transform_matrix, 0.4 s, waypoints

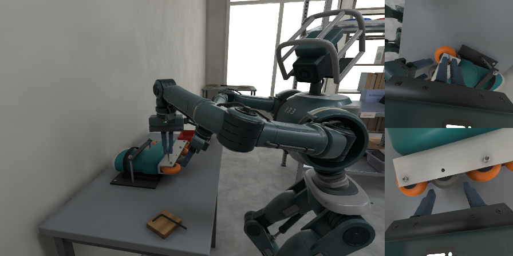R 493 99 68, 49 0 -87, -1 -100 0, 63. L 535 198 150, 0 0 -100, 98 21 0, 9. Base. Camera 330 831 438, 18 -94 -30, -98 -18 -1
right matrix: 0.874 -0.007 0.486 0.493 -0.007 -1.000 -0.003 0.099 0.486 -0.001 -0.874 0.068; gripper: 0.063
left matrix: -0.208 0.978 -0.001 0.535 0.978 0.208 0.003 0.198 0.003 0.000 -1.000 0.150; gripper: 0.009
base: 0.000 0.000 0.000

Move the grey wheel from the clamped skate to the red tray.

right matrix: 0.873 -0.007 0.488 0.506 -0.007 -1.000 -0.002 0.099 0.488 -0.002 -0.873 0.068
left matrix: -0.208 0.978 0.000 0.535 0.978 0.208 0.003 0.198 0.003 0.000 -1.000 0.150; gripper: 0.000
